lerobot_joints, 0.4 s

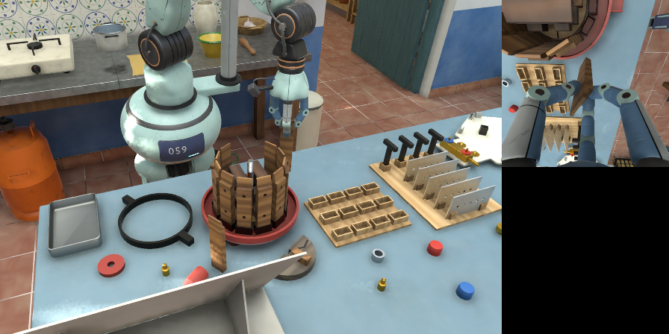R joints -30 11 112 -8 49 -116, 378 206 188, 5 -1 -100, -87 50 -5, 7, tips 0 -15 146, 5 8 142, -5 8 142. Torso joints 280. Base. Camera 1129 -180 687, -75 29 -59, 36 93 1
{"j1.pos": -29.6, "j2.pos": 11.3, "j3.pos": 111.5, "j4.pos": -7.5, "j5.pos": 48.7, "j6.pos": -116.1, "grip.pos": 5, "thumb_x.pos": 0.0, "thumb_y.pos": -15.1, "thumb_z.pos": 145.5, "index_x.pos": 4.9, "index_y.pos": 8.5, "index_z.pos": 142.0, "middle_x.pos": -5.1, "middle_y.pos": 8.5, "middle_z.pos": 142.4, "t1.pos": 280.0, "forward.pos": 0.0, "left.pos": 0.0, "turn_left.pos": 0.0}

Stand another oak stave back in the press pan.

{"j1.pos": -21.0, "j2.pos": 5.6, "j3.pos": 118.8, "j4.pos": -5.7, "j5.pos": 47.2, "j6.pos": -125.1, "grip.pos": 21, "thumb_x.pos": 0.0, "thumb_y.pos": 16.9, "thumb_z.pos": 124.1, "index_x.pos": -21.8, "index_y.pos": -13.1, "index_z.pos": 115.1, "middle_x.pos": 22.6, "middle_y.pos": -13.1, "middle_z.pos": 114.4, "t1.pos": 280.0, "forward.pos": 0.1, "left.pos": 0.0, "turn_left.pos": 0.0}
